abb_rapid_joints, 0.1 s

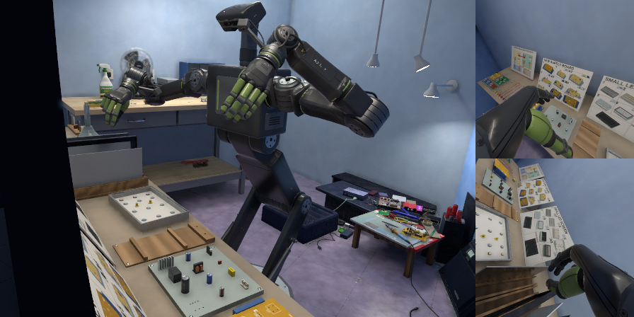R joints 12 73 0 136 65 -58 3, 428 -269 248, 41 -5 -91, 71 64 28, 13, tips 15 33 124, 24 61 126, 6 61 125, -10 40 66, -21 39 60. L joints 65 76 -25 126 72 -93 91, 438 327 388, 35 -42 -84, -76 -65 1, 96, tips 15 12 123, 21 -106 124, 4 -106 125, -13 -107 122, -28 -104 102. Torso joints 409. Base. Camera 1031 923 513, -70 -66 -29, -70 72 5
T_ROB_R: MoveAbsJ [11.7,72.9,0.3,135.6,65.4,-58.2,3.2], vmax, fine, tool0;
T_ROB_R: g_MoveTo 13.1;
T_ROB_R: Set_thumb [15.4,33.1,124.5];
T_ROB_R: Set_index [24.2,61.4,125.5];
T_ROB_R: Set_middle [6.2,61.0,124.9];
T_ROB_R: Set_ring [-9.6,40.2,65.7];
T_ROB_R: Set_little [-21.3,39.0,59.6];
T_ROB_L: MoveAbsJ [64.8,76.5,-25.4,125.5,72.4,-93.4,91.0], vmax, fine, tool0;
T_ROB_L: g_MoveTo 96.0;
T_ROB_L: Set_thumb [15.0,12.0,123.1];
T_ROB_L: Set_index [21.1,-105.7,124.2];
T_ROB_L: Set_middle [4.0,-106.2,125.3];
T_ROB_L: Set_ring [-12.5,-106.9,121.5];
T_ROB_L: Set_little [-28.1,-104.4,102.2];
Set_torso [408.8];
Set_base [0.0,0.0,0.0];

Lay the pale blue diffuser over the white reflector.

T_ROB_R: MoveAbsJ [12.6,72.8,-0.5,135.7,65.1,-58.6,3.5], vmax, fine, tool0;
T_ROB_R: g_MoveTo 13.2;
T_ROB_R: Set_thumb [15.5,32.9,124.5];
T_ROB_R: Set_index [24.2,61.3,125.6];
T_ROB_R: Set_middle [6.1,61.1,125.0];
T_ROB_R: Set_ring [-9.6,40.2,65.8];
T_ROB_R: Set_little [-21.1,39.0,59.7];
T_ROB_L: MoveAbsJ [64.5,76.9,-25.2,125.3,72.6,-92.8,90.8], vmax, fine, tool0;
Set_base [9.6,-40.3,1.6];
